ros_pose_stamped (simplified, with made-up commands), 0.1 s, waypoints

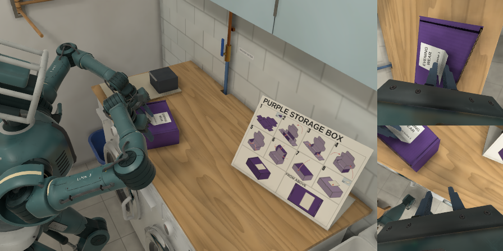R 408 32 169, 41 18 -89, 78 -57 25, 40. L 464 253 102, 49 -1 -87, -87 1 -49, 14. Base. Camera 273 -947 980, 23 76 -61, 96 -29 0
right_pose: {position: {x: 0.4081, y: 0.0320, z: 0.1688}, orientation: {x: 0.856, y: 0.462, z: 0.230, w: 0.021}}
right_gripper: {position: 0.0401}
left_pose: {position: {x: 0.4640, y: 0.2532, z: 0.1025}, orientation: {x: -0.681, y: 0.687, z: -0.183, w: 0.178}}
left_gripper: {position: 0.0140}
base: {forward: 0.0000, left: 0.0000, turn_left: 0.000}

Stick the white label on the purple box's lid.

right_pose: {position: {x: 0.4078, y: 0.0320, z: 0.1685}, orientation: {x: 0.856, y: 0.462, z: 0.230, w: 0.020}}
left_pose: {position: {x: 0.4537, y: 0.2532, z: 0.1213}, orientation: {x: -0.681, y: 0.687, z: -0.182, w: 0.178}}
base: {forward: -0.0001, left: 0.0003, turn_left: 0.000}
